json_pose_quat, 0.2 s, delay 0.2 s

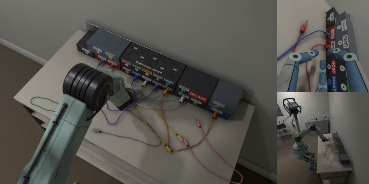R 590 166 76, 55 64 -53, 83 -36 42, 25, tips 0 -20 147, 18 11 147, -17 10 147. Base. Camera 63 -262 1046, 46 24 -86, 48 -88 2
{"arm": {"position": [0.590, 0.166, 0.076], "rotation": [0.081, -0.673, -0.558, -0.479], "gripper": 0.025, "thumb": [0.000, -0.020, 0.147], "index": [0.018, 0.011, 0.147], "middle": [-0.017, 0.010, 0.147]}, "base": [0.000, 0.000, 0.000]}

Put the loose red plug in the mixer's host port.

{"arm": {"position": [0.566, 0.201, 0.076], "rotation": [0.153, -0.582, -0.660, -0.449], "gripper": 0.024, "index": [0.018, 0.010, 0.147], "middle": [-0.018, 0.010, 0.147]}}
